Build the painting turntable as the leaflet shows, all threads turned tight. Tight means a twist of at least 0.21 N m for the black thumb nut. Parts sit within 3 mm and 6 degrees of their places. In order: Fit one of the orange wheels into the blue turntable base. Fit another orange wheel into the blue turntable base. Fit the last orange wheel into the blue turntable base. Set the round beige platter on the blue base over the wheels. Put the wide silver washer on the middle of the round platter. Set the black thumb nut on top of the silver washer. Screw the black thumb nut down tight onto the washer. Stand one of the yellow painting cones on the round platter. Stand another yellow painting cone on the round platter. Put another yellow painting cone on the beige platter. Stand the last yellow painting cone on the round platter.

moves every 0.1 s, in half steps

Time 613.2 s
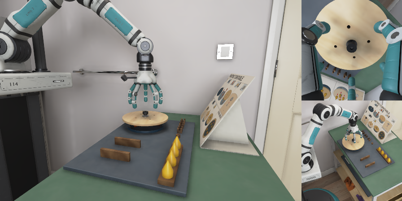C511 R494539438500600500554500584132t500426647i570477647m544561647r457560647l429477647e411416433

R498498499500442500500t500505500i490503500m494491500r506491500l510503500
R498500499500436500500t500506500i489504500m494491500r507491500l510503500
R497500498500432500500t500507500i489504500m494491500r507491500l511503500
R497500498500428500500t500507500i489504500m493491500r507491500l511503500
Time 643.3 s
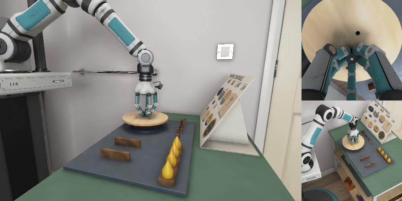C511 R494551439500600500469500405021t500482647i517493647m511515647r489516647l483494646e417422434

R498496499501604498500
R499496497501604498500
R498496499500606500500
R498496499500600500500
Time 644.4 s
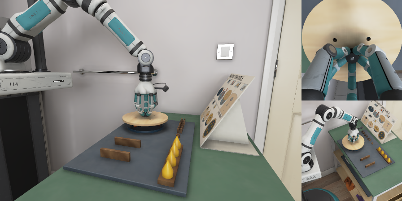C511 R494551439500600500404500471023t500481647i518493648m512516647r489517648l482494647e417422434

R498498499501496498500t500499500i500500499m500500499r500500499l500500499
R498498499500490500500i500500499m500500499r500500499l500500499
R498500499500480500500t500499500i501500500m501500500r500501499l499500500
R498500499500464500500t500497500i503499500m502502500r499502500l497499500
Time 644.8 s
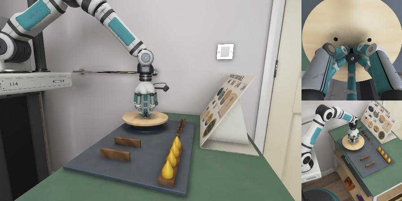C511 R494551439500600500407500463026t500480647i519492647m512517647r487518647l481494646e417422434

R497498498500434500500t500494499i507498499m504505499r497505499l494498500
R497498498500408500500i505499499
R496498500500394500500t500497500i503500500m502502500r499502500l497499501
R497498501500392500500
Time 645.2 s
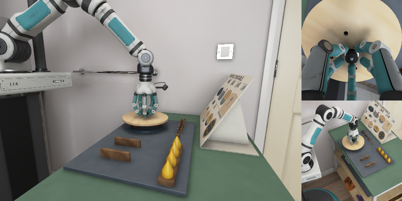C511 R494552439500600500446500416036t500474646i524491647m516521646r485522646l476492646e417422434

R498498499500392500500m499499500
R498498499500392500500m499499500r500499500
R497498498500392500500
R498498499500392500500
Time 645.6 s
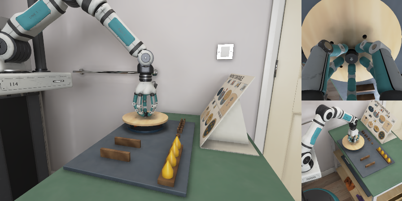C511 R494552439500600500523500403035t500474647i525491647m515521646r485521647l475492647e417422434

R498498499500392500500
R498498499500392500500
R496496500500392500500
R497496501500392500500
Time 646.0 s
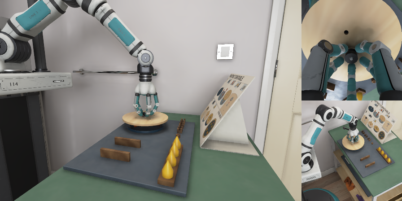C511 R494552439500600500586500449035t500474647i525491647m515521646r485521647l475492647e417422434

R498498499500392500500
R498498499500392500500
R498498499500392500500
R498498499500392500500
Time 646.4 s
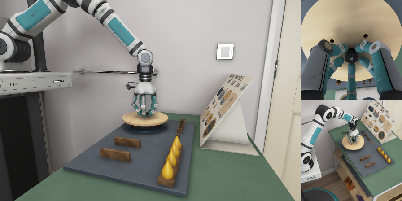C511 R494552439500600500596500526035t500474647i524491647m515521646r485521647l475492647e417422434

R498498499500392500500
R497498498500392500500
R496498500500390500500
R497496501500390500500
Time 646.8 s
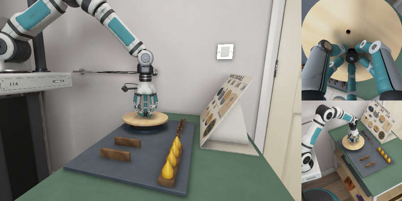C511 R494552439500600500547500588035t500474647i524491647m515521646r485521647l475492647e417422434

R498496499500392500500
R498498499500392500500
R498498499500392500500
R498498499500392500500
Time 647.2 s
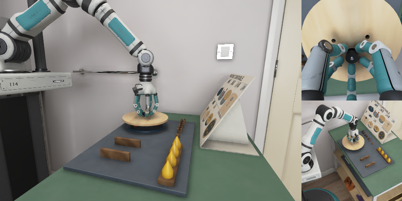C511 R494552439500600500469500595035t500474647i524491647m515521646r485521647l475492647e417422434

R497498498501392498500
R496498500501400498500
R497498501500436500500
R498498499
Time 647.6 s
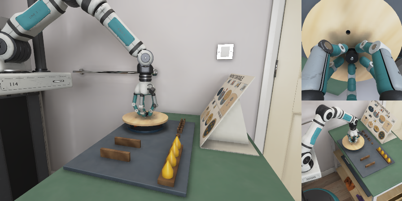C511 R494552439500600500417500555035t500474647i524491647m515521646r485521647l475492647e417422434

hold
hold
Rt500502500i498501500m499499500r502498500l503501500
R498496499501504498500t500505500i495502500m497496500r503496500l506502500
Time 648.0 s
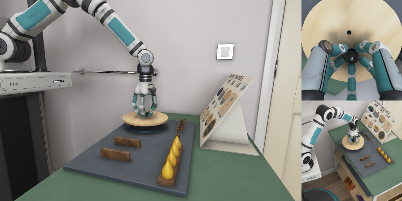C511 R494552439500600500416500555033t500475647i524492647m515520646r485520647l477493647e417422434

R498498499501512498500t500505500i494502500r503495500
R497498498500522500500t500505500i494502500m497496500r504495500l506502500
R497498498500536500500t500505500i494502500m497496500r504495500l506502500
R498498499500550500500t500505500i499501499m497496500r501499499l502500499
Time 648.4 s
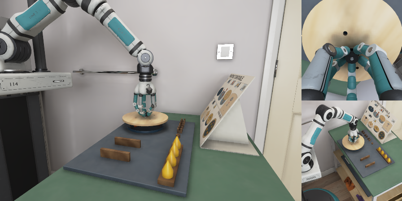C511 R494551438500600501429500571023t500481647i519493648m512516647r489516648l481495648e417422434

R498498499500574500500t500501499i496502498m498498499r502497498l505501498
R498498499500596500500t500506496i489505494m494493495r506491494l512503494
R497498501500606500500t500510493i482507490m490487490r510485490l518505490
R497498501500606500500t500513493i479508488m488484489r512482489l521506488
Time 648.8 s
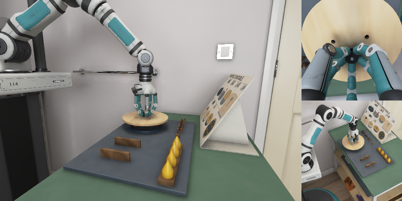C511 R494552438500600500492500600021t500482646i518493647m512515646r489515647l482495647e417422434

R498496499500606500500m488485489r512484489l521505488
R498496499500608500500m488486490
R498496499500608500500i480507488
R498496499500606500500
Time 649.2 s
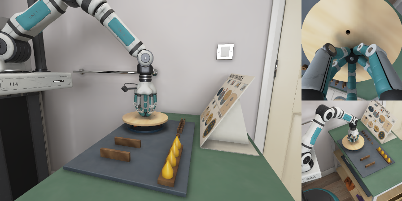C511 R494552438500600500565500576020t500482646i518493647m512515646r489515647l482496647e417422434

R498496499500606500500
R498496499500608500500
R498496499501608498500
R498496499501608498500
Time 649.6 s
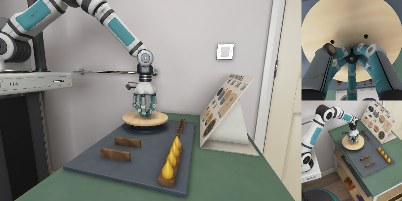C511 R494552438500600500600500506020t500482646i518493647m512515646r489515647l482496647e417422434

R498496499500608500500
R498496499500606500500m487487489l521503488
R498496499500606500500
R498496499501608498500
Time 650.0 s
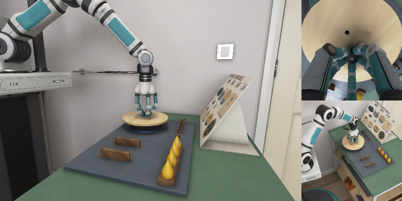C511 R494552438500600500574500433020t500482646i518493647m512514646r490515647l482495647e417422434

R498496499501608498500
R498496499500608500500i480508488m486488490r510484490
R500496500500608500500
R500496500500608500500i481511488m483490490r507483490l521501489
